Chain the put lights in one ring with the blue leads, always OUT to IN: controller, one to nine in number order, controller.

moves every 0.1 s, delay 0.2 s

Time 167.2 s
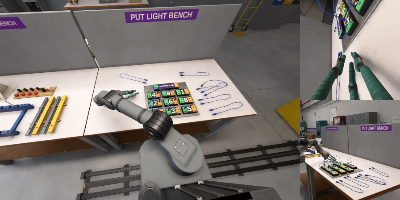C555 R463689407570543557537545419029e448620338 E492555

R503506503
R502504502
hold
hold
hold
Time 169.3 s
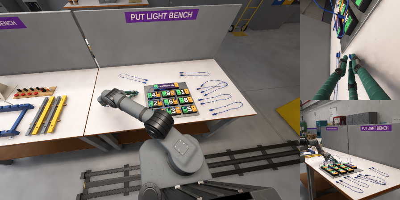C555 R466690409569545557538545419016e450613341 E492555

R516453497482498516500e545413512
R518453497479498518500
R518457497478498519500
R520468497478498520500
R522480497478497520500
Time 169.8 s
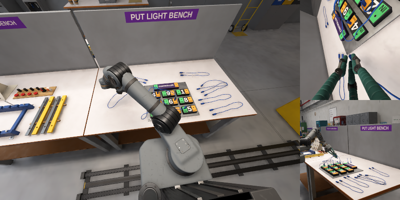C555 R472667408549576542532530410016e473570346 E492555

R524491498479497520500
R525497498479497520500
R525500498478496520500
R524501498478496521500
R524505498479497521500
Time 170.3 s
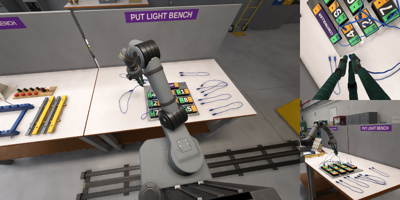C555 R485659406515598510531505405016e502560355 E492555

R523509498480497520500
R519517499482497519500
R515524499485497516500
R511522499489498511500
R507515500494499506500
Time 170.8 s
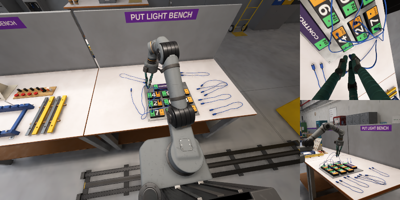C555 R497664405481594473539483410016e522575372 E492555

R503508499498500503500
hold
hold
hold
hold
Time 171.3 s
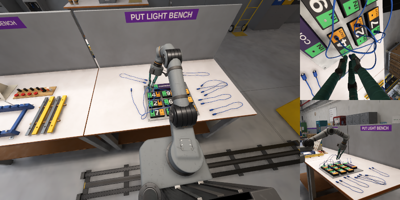C555 R500670404473590466542479412016e526581376 E492555

R500506501501500501500
R500512503502500503500
R500517503502500504500
R500518503502500504500
R500514502
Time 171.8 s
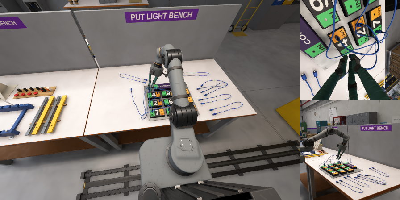C555 R499674405471590467542481411016e527582377 E492555

R500507501
R500503500
hold
hold
hold
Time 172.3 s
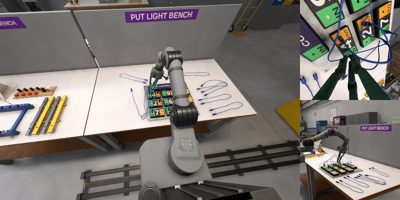C555 R499679406468589468543484411016e528584378 E492555

hold
R500501499
R500502499
R500504499
R500505500
R500504500
R499503501
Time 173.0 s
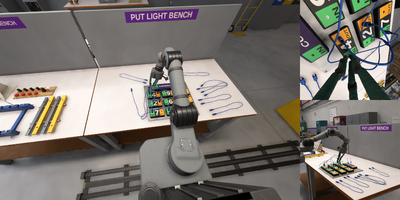C555 R500680405468589468543484411016e528585378 E492555

hold
hold
R499503501
R499505501
R499508501
R499510500
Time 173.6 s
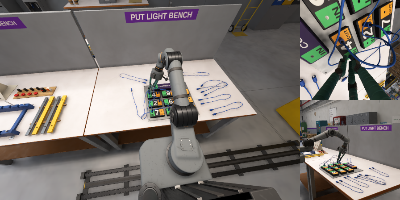C555 R499681405468589468543483411016e528586378 E492555

R500511500
R500512500
R499512500
hold
hold
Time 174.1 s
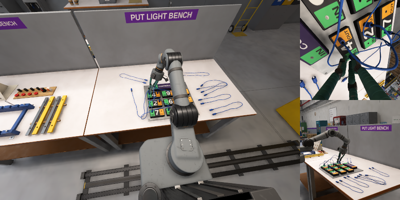C555 R499682406467589468543484411016e528587379 E492555

R499511501
R499511502
hold
R499511502
hold
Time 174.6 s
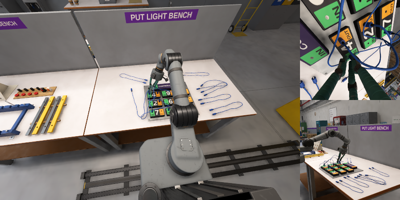C555 R499682406467589467543483411016e528588380 E492555

hold
R499507502
R499502502
R499497501
R499492501
hold
R499494501
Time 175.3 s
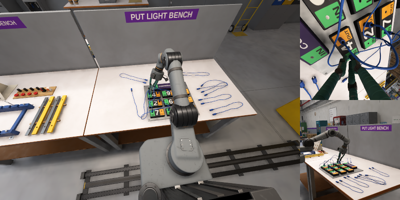C555 R500681405469589468543483411016e528585378 E492555

R496495500
R491498499500500501500
R486501497
R485501497
hold
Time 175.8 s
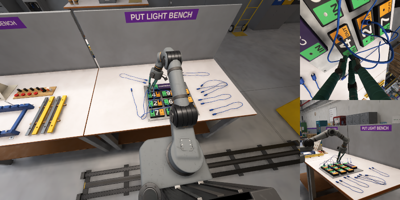C555 R496680405468589468543484411016e526585377 E492555

R501499500
R508498502
R512498502
R512499502
R510499502
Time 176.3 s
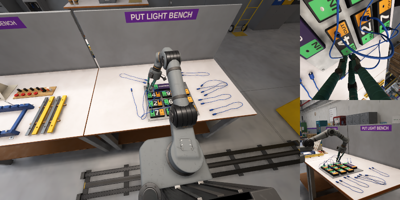C555 R497679405468589468543484411016e526584377 E492555

hold
hold
hold
hold
hold
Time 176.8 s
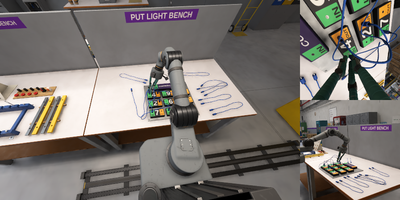C555 R499679405468589468543484411016e528584378 E492555

R501502499
R502503499
R501504500
R500505500
R500504500
R500503500
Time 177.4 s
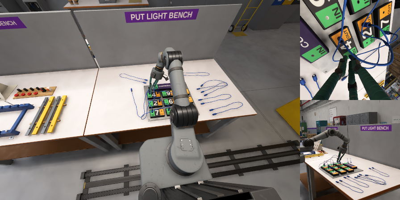C555 R500680405468589468543484411016e528585378 E492555

R500503500
hold
hold
R500504500
R500505500
R500508500
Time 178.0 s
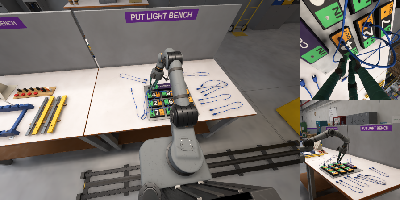C555 R500681405468589468543484411016e528586378 E492555

R500511499
R500512499
R501513499
hold
hold
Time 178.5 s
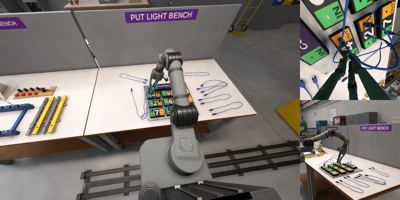C555 R500683406467589468543484411016e529587379 E492555

hold
R501505499500499499512
R501502500
R501500500
R500497500501500499500
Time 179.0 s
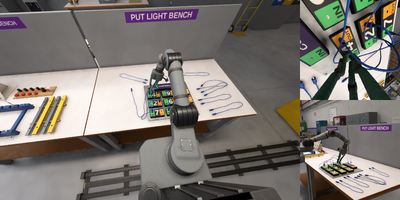C555 R500683405467589467543483411023e529587378 E492555

R501494501
R502489503
R503479505502499501500
R501468505505498501500
R494460502510496502500
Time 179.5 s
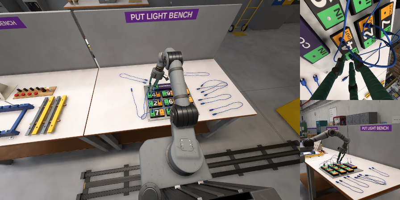C555 R501678406468589469544485411029e529584377 E492555

R485458500516493503500
R478469499522491503500
R475483498526489503500
R473493497529487502500
R474498498530487501500
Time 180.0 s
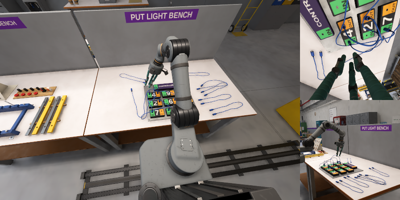C555 R492660407465594496555517418029e527560361 E492555

R478501498526489499500e496484473
R482501499522491498500
R484501501520492497500
R487501501518494496500
R488501499516495496500
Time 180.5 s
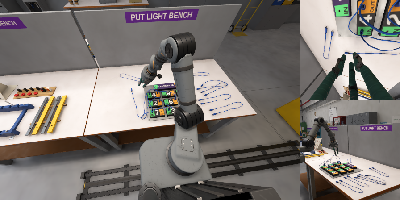C555 R480660406465588533570548447029e524552346 E492555

R488501498515495496500
R486500498515494497500
R481502499519493494500e488517484
R475505498524492491500e471519487
R469515498525492491500
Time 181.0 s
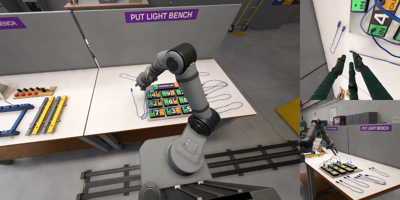C555 R474661406469577555579553471029e523559338 E492555

R471527498523494491500
R475536498519496492500
R477542498515497493500
R482537499511498494500
R488526499507498496500
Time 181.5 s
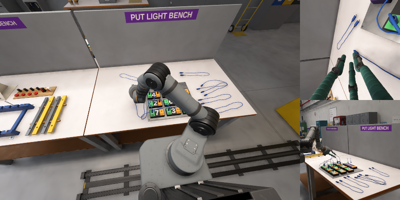C555 R460675405473556578589545498029e500580335 E492555

R494513499504499498500
hold
hold
hold
hold
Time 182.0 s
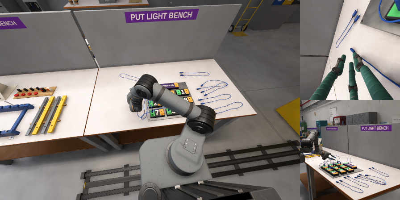C555 R457682405474551582591541503029e494589335 E492555

R499504507499502501500
R497508516499504501500
R496514525499505501500
R495517528499506501500
R496515523
R497512515500502500500
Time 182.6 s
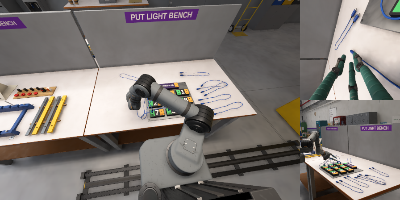C555 R456687413478552583590543497029e491595341 E492555

R499507508
R499504504
hold
R500501500
hold
